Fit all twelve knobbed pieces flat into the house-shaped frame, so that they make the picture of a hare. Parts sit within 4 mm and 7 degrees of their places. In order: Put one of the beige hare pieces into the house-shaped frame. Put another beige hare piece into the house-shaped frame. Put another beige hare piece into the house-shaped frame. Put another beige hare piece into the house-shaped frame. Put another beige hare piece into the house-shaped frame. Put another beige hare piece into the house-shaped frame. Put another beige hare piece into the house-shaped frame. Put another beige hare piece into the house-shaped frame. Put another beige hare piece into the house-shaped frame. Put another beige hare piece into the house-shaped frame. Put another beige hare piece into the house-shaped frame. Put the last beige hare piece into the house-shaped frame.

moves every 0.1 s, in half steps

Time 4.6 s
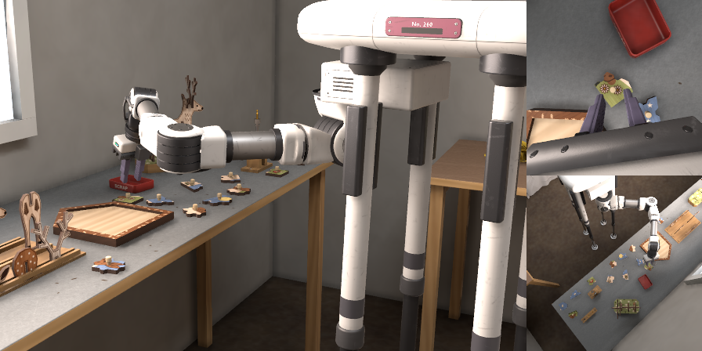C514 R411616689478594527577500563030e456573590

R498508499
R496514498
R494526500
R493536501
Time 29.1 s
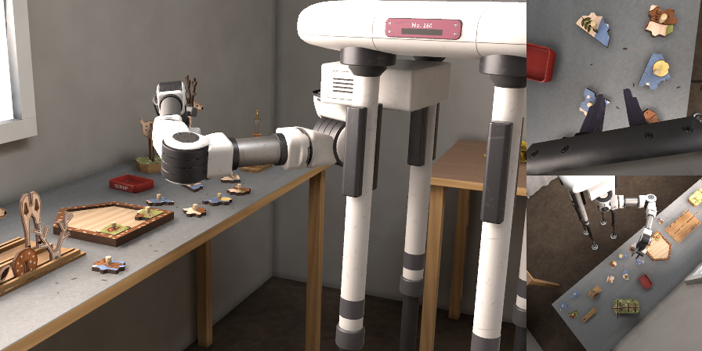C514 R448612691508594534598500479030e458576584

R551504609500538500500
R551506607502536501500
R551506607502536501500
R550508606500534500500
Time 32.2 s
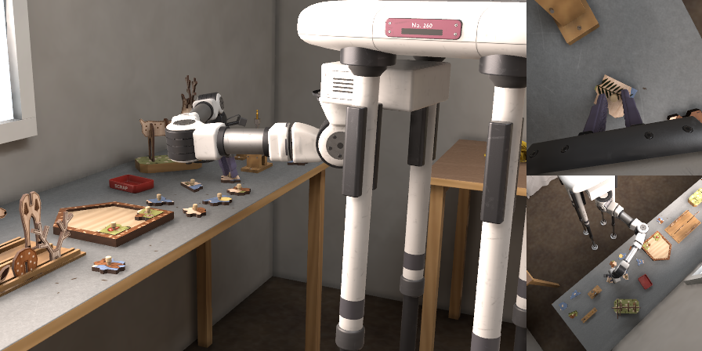C514 R475628747524594525573500432016e454580643

hold
hold
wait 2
R500492500
R500480500
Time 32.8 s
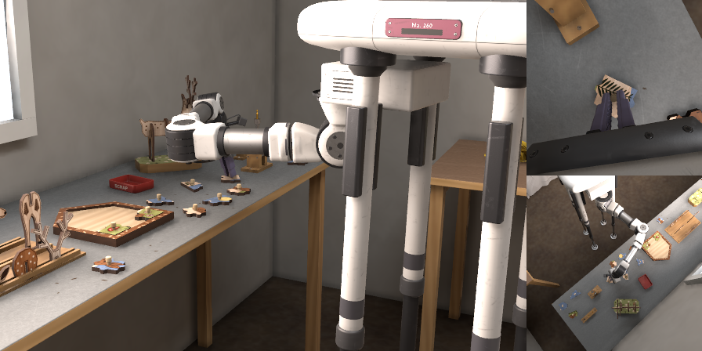C514 R475628747524594525573500432010e454580643

R496466494500496500500
R490458483501486498500e494486478
R479458468501476498500e491488459
R469466453500468500500
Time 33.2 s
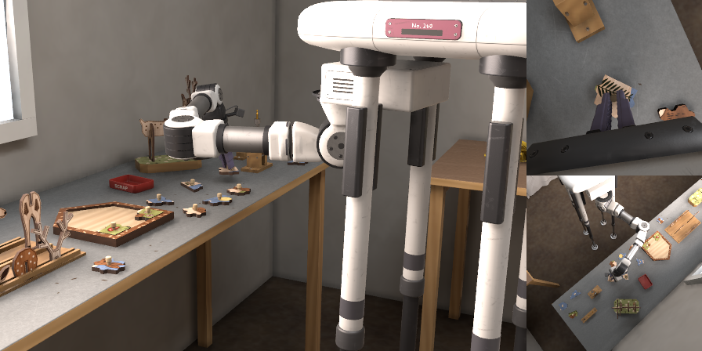C514 R473620743522594527579499438010e453577639

R467472448500462500500
R468480446500460500500
R468480450500462500500
R471484454500462500500
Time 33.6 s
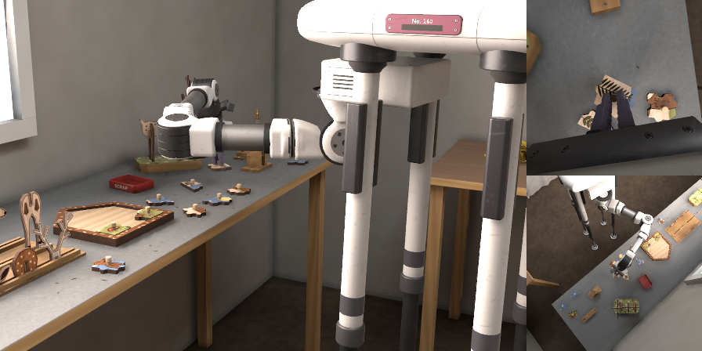C514 R467615733513594532592500462010e451574626

R472486456500462500500
R474488457500462500500
R473488459500462500500
R475490460498460499500
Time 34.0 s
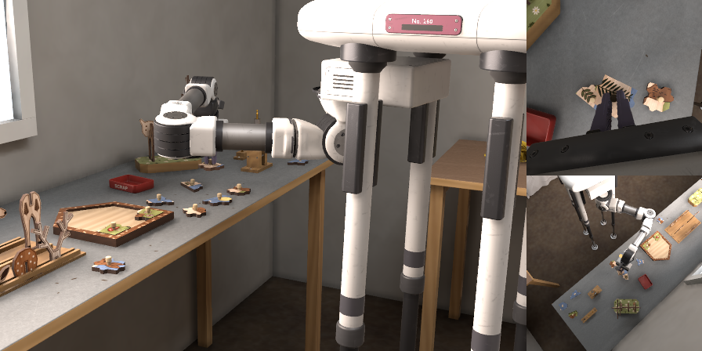C514 R462613724504594535599500488010e451571615

R475490460498460499500
R475492460500462500500
R476492462500462500500
R476494464500462500500
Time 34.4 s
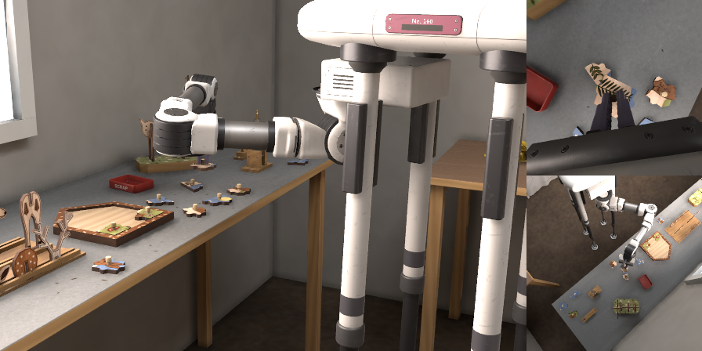C514 R456611716495594534599500516010e452568607

R478494465500462500500
R476494464500462500500
R478494463500462500500
R478496465500460500500
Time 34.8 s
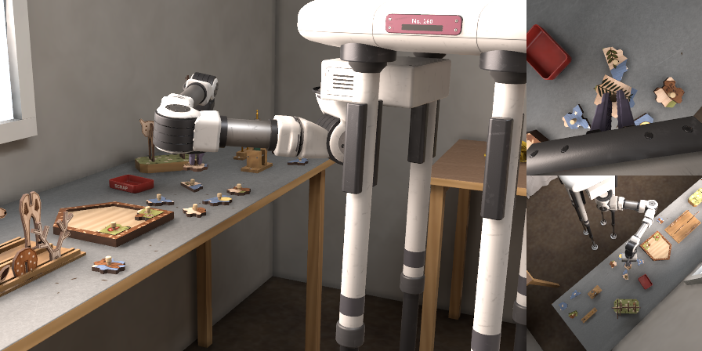C514 R452610709486594532591500542010e453565601

R479496466500462500500
R479496466498462499500
R479498466498462499500
R479498466500460500500
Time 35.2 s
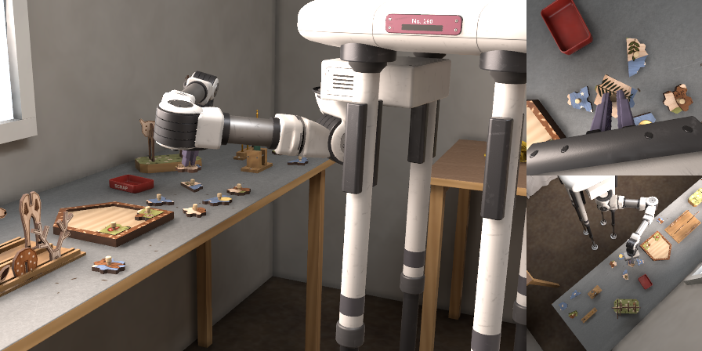C514 R448609702479594527578500562010e454562597

R479498466500460500500
R479498468500462500500
R479498468500462500500
R479498468500462500500
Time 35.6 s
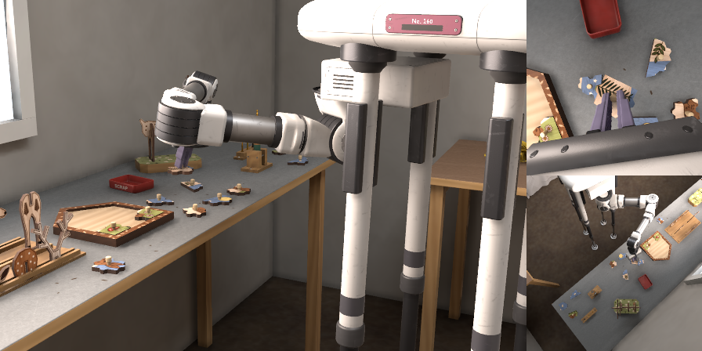C514 R443609695471594519555500583010e455559594

R479498468500462500500
R479500466498462499500
R480500468500462500500
R483500474500468500500
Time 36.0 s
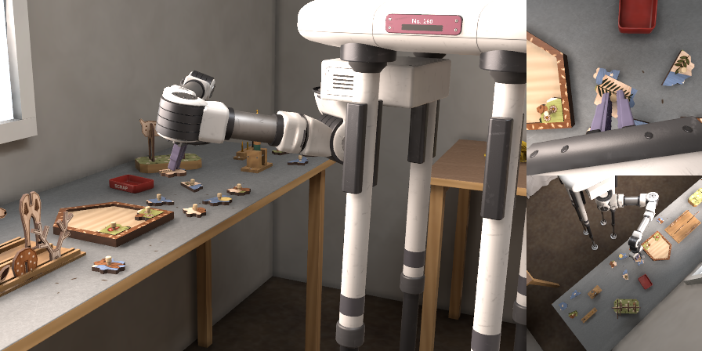C514 R440608689468594512534500594010e456557592

R487500480500474500500
R491500485498482499500
R495500491500490500500
R497500497500496500500
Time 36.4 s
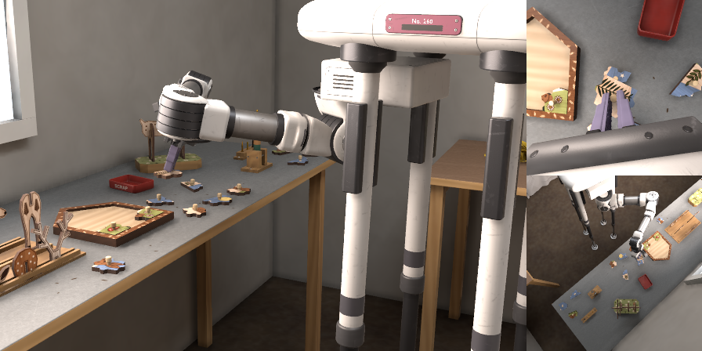C514 R437608685466594506518500598010e457556591

R501500498
hold
hold
R497500497500496500500
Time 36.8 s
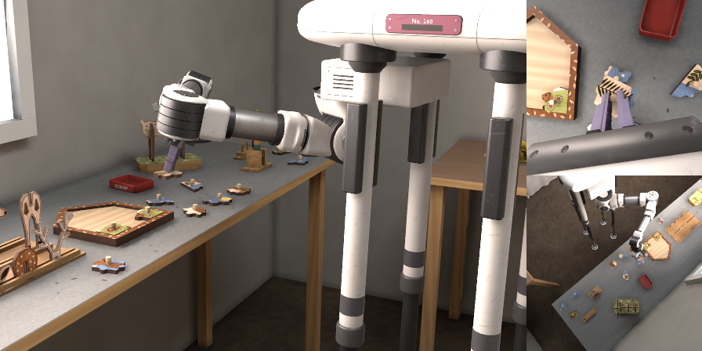C514 R437608684466594506517500599010e457556591

R495500491500490500500
R489500485500482500500
R487500480500476500500
R483500474500468500500
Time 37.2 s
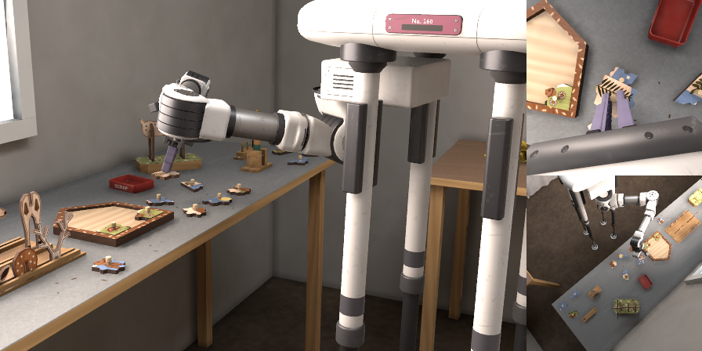C514 R435608682466594502506500600010e457556591

R480500468500464500500
R479500466500462500500
R479500466500460500500
R479502466500460500500
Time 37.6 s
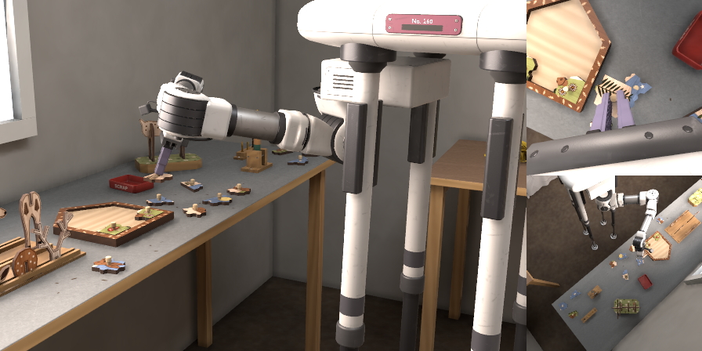C514 R431608675466594493479499598010e458554589

R478502465500462500500
R478502465500462500500
R479500466498460499500
R479500466498460499500
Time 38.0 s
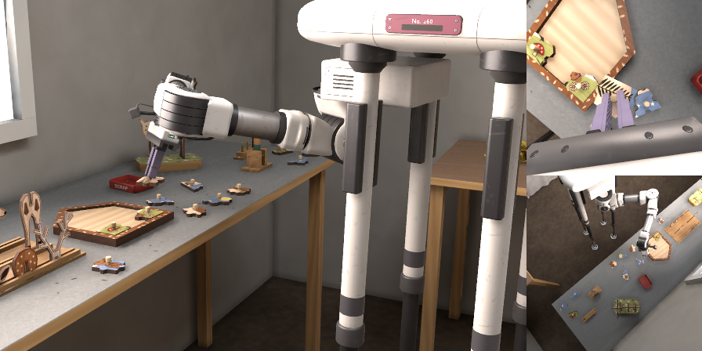C514 R427609668470594484453500588010e458554589

R478502465500462500500
R476504462500462500500
R476504462500462500500e506484496
R478502463500462500500e509474495
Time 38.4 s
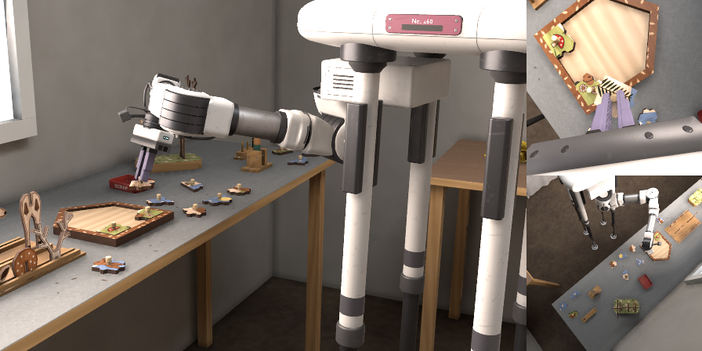C514 R423609661475594476431500572010e459553587

R476500462499460502500e508476497
R476502462500460500500
R475504462500462500500
R475506460500462500500
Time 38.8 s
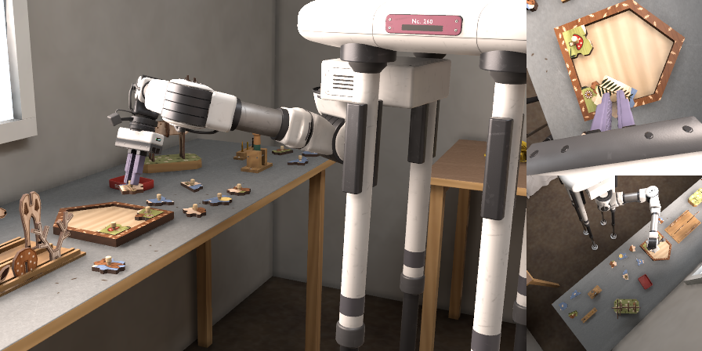C514 R418610653483594471414500551010e460550586

R474506457500462500500
R472506456500460500500
R471506454500460500500
R472506452500462500500
